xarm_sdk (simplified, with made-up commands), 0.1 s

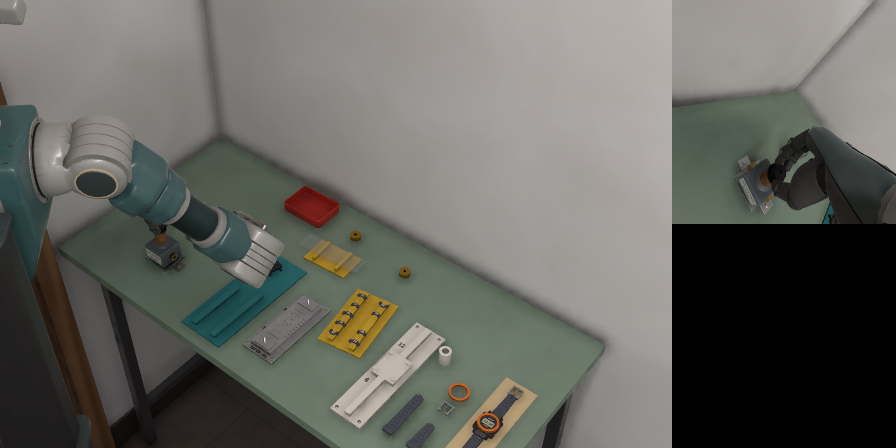R 451 -154 902, 0 0 -100, 96 -28 0, 16, tips 14 31 124, 23 62 125, 6 62 126, -10 40 59, -21 40 54. Base. Camera -1029 -466 2241, 73 -3 -68, -6 -100 -2
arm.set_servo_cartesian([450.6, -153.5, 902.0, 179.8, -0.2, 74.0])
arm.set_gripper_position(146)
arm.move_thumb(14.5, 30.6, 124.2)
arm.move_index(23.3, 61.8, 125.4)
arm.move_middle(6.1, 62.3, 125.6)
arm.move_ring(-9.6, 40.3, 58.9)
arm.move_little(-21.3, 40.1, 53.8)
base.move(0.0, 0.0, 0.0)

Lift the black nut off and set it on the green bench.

arm.set_servo_cartesian([451.6, -153.1, 901.5, 179.8, -0.3, 103.0])
arm.set_gripper_position(12)
arm.move_thumb(15.4, 40.5, 122.2)
arm.move_index(23.1, 58.0, 124.2)
arm.move_middle(6.1, 58.0, 123.9)
arm.move_ring(-9.6, 41.3, 57.3)
arm.move_little(-21.3, 41.0, 51.8)
base.move(0.2, 0.0, 0.0)
